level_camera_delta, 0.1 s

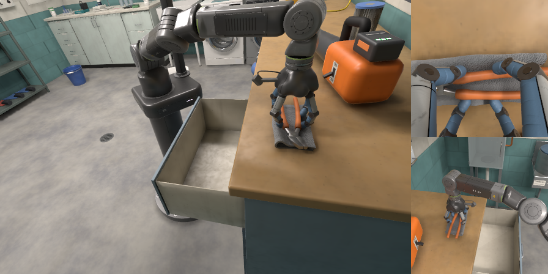R 192 370 493, 1 100 0, 86 0 51, 63, tips 0 -39 145, 41 -4 145, -5 41 145, -38 6 145. Camera 624, -9 63 77, 99 13 0

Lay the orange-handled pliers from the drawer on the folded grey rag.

R500500500500500500484t500531487i461505483m504460482r542494479
